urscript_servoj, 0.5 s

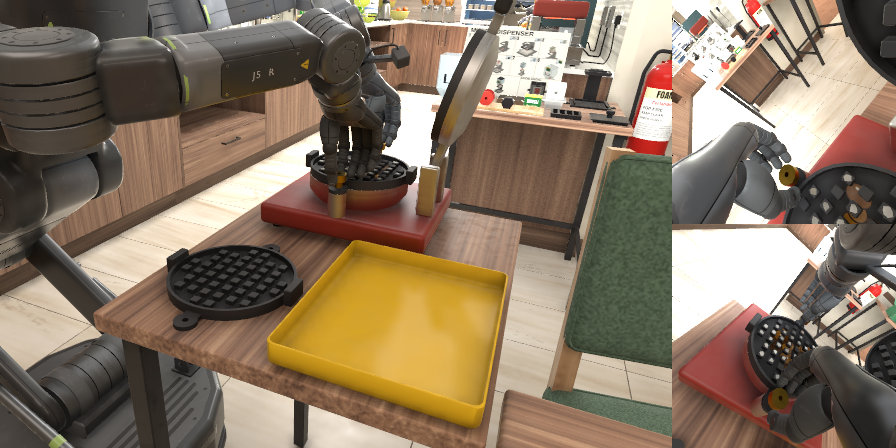R joints 94 15 -81 78 102 -64 -30, 520 73 867, -2 0 -100, 1 100 0, 31, tips 15 24 125, 21 69 125, 4 70 125, -13 71 122, -28 72 109. L joints 121 41 -117 105 75 -99 132, 520 281 868, 0 0 -100, -31 -95 0, 31, tips 15 -24 125, 21 -70 125, 4 -70 126, -12 -70 122, -27 -72 110. Torso joints 184. Base. Camera 784 -612 1116, -33 85 -42, 92 38 5
servoj([1.6435, 0.2631, -1.4089, 1.3640, 1.7790, -1.1221, -0.5260]) # right
rq_move(173) # right
set_thumb([0.015, 0.024, 0.125]) # right
set_index([0.021, 0.069, 0.125]) # right
set_middle([0.004, 0.070, 0.125]) # right
set_ring([-0.013, 0.071, 0.122]) # right
set_little([-0.028, 0.072, 0.109]) # right
servoj([2.1124, 0.7116, -2.0461, 1.8317, 1.3160, -1.7275, 2.3051]) # left
rq_move(173) # left
set_thumb([0.015, -0.024, 0.125]) # left
set_index([0.021, -0.070, 0.125]) # left
set_middle([0.004, -0.070, 0.126]) # left
set_ring([-0.012, -0.070, 0.122]) # left
set_little([-0.027, -0.072, 0.110]) # left
set_torso([0.184])
set_base([0.000, 0.000, 0.0000])

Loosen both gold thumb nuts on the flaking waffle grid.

servoj([1.7423, 0.3076, -1.5628, 1.6869, 1.1657, -1.0712, 0.7450]) # right
set_ring([-0.012, 0.071, 0.122]) # right
servoj([2.1838, 0.9734, -2.1007, 2.0504, 1.0627, -1.2941, 1.5974]) # left
set_index([0.021, -0.070, 0.126]) # left
set_ring([-0.012, -0.071, 0.122]) # left
